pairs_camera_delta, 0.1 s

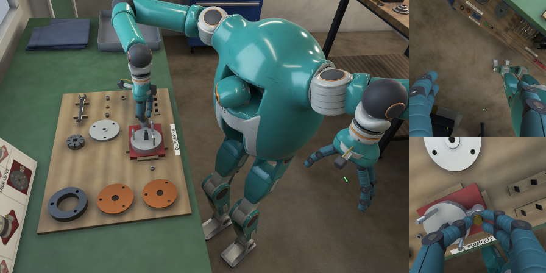R -211 -72 1114, -7 72 69, 16 -67 72, 13, tips 0 -16 145, 12 15 146, -12 14 146. L 299 102 728, -8 72 69, -66 -56 51, 126, tips 0 75 145, 12 -74 147, -12 -74 147. Base. Camera 822, 7 -72 -69

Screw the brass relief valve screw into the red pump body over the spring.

R: position x=-1 y=+0 z=+0 rotation rx=+0.0 ry=-0.6 rz=-0.6 grip=+1 thumb thumb_x=+0 thumb_y=+1 thumb_z=-1 index index_x=+0 index_y=-1 index_z=+0 middle middle_x=+0 middle_y=-1 middle_z=+0 | L: position x=+0 y=+0 z=+0 | base forward=+0 left=+0 turn_left=+0.0
